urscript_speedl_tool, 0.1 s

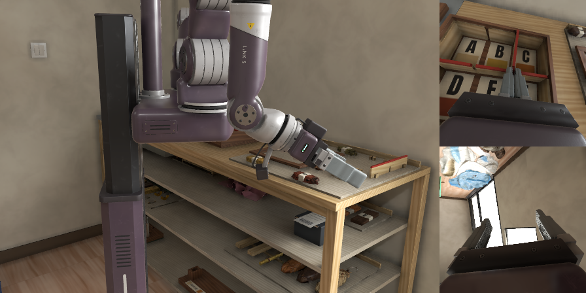R 240 222 696, 87 50 2, -3 2 100, 94. L 46 360 1802, 65 60 47, 59 0 -81, 5. Base. Camera 1277, 0 25 97, 100 -1 0

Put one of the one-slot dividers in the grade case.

speedl(in_tool([0.000, 0.000, 0.000, 0.00, 0.00, 0.00]), a=5) # right
rq_move(0) # right
speedl(in_tool([-0.022, 0.003, 0.018, 0.00, 0.00, 0.00]), a=5) # left
rq_move(255) # left
set_base([0.000, 0.000, 0.00])
